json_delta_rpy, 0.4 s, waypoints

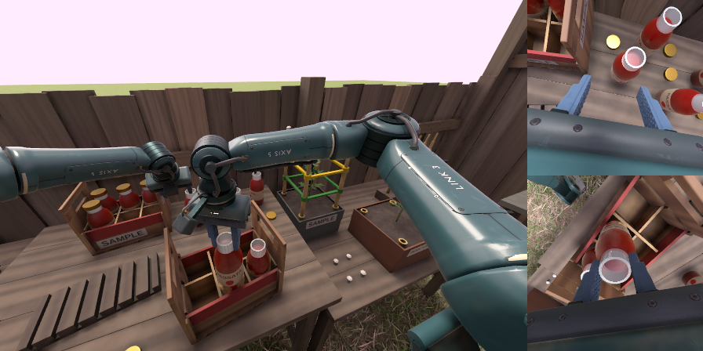R 396 -38 235, 0 0 -100, 49 87 0, 39. L 670 83 216, 54 1 -84, 1 -100 0, 66. Base. Camera 115 -30 564, 82 -29 -50, -33 -94 0

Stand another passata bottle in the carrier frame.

{"right": {"position": {"x": -0.8, "y": -0.5, "z": -53.6}, "rotation": {"roll": -0.1, "pitch": 0.1, "yaw": 0.0}, "grip": 0.00}, "left": {"position": {"x": -0.6, "y": -0.3, "z": 0.0}}, "base": {"forward": 0.1, "left": -0.1, "turn_left": 0.0}}
